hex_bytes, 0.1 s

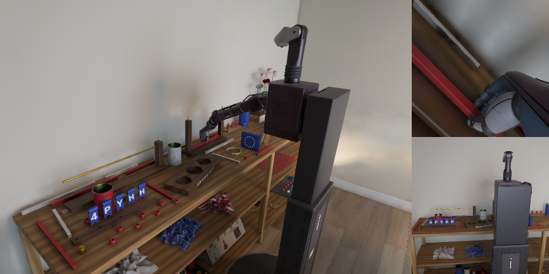R 13 660 1590, 11 99 -2, -81 10 58, 8, tips 13 28 105, 18 49 105, 4 49 105, -11 52 102, -24 46 92. Base. Camera 701, 1 37 93, 100 -3 0

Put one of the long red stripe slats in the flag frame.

800800800800800800FFF800800800800800800800800800800800800800800800800800800
